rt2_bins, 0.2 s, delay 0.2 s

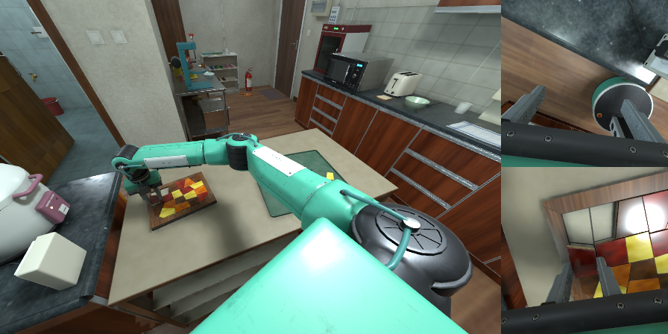R 691 8 876, 0 0 -100, -16 -99 0, 35. L 498 465 1057, 0 0 -100, 0 -100 0, 110. Base. Head -37 42. Camera 122 -48 1429, 59 -45 -67, -61 -79 0

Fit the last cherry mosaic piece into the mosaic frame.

0 128 128 126 128 128 128 255 128 128 128 128 128 128 0 128 128 128 128 128
